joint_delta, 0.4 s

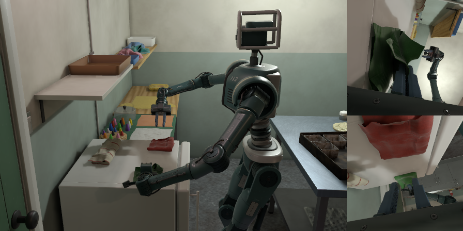R joints 64 55 -77 87 -55 60 -76, 487 -174 128, 0 77 -64, -100 0 0, 28. L joints 40 43 -57 53 149 -76 -22, 503 214 51, 9 -98 -18, 2 -18 98, 2. Torso joints 470. Base. Camera 291 1581 773, 6 -95 -32, -100 -7 0

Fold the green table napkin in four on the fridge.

R501500500501500500501500 L482485545488462487508506 B500500500
